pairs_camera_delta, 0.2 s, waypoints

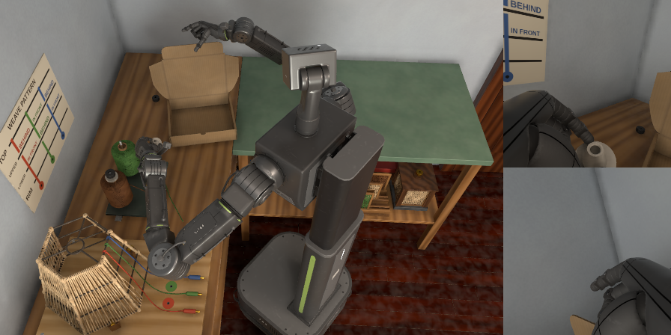R -223 -465 1586, -82 56 14, -50 -80 33, 61, tips 13 -11 103, 13 89 104, 5 36 62, -8 33 56, -18 32 50. L -335 -87 1508, 25 -23 94, 88 46 -11, 16, tips 13 -20 104, 13 -59 105, 6 -37 55, -9 -36 48, -18 -34 44. Base. Camera 1358, 0 -61 -79

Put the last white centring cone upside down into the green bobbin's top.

R: position x=+1 y=+0 z=+0 rotation rx=+0.0 ry=+0.0 rz=+0.0 grip=+1 thumb thumb_x=+0 thumb_y=+0 thumb_z=+0 index index_x=+0 index_y=+0 index_z=+0 middle middle_x=+0 middle_y=+0 middle_z=+0 ring ring_x=+0 ring_y=+0 ring_z=+0 little little_x=+0 little_y=+0 little_z=+0 | L: position x=+1 y=+0 z=+0 grip=-15 thumb thumb_x=+1 thumb_y=-7 thumb_z=-2 index index_x=+1 index_y=+7 index_z=-2 middle middle_x=+0 middle_y=+0 middle_z=+0 ring ring_x=+0 ring_y=+0 ring_z=+0 little little_x=+0 little_y=+0 little_z=+0 | base forward=-2 left=-2 turn_left=+4.3
